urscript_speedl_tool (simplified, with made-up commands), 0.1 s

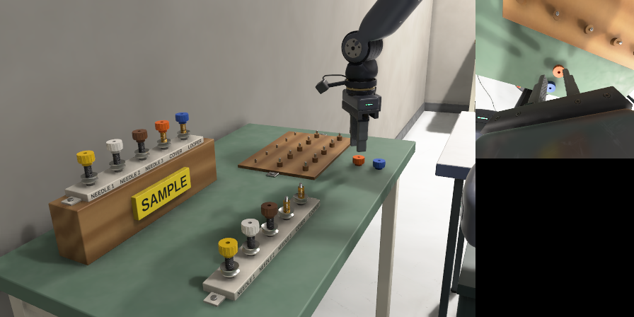R 263 353 1018, 0 100 0, -11 0 99, 33. Base. Camera 410, -2 35 94, 100 5 0

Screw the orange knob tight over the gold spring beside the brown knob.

speedl(in_tool([-0.021, 0.018, 0.026, 0.01, -0.02, -0.32]), a=5)
rq_move(178)
set_base([0.000, 0.000, 0.00])
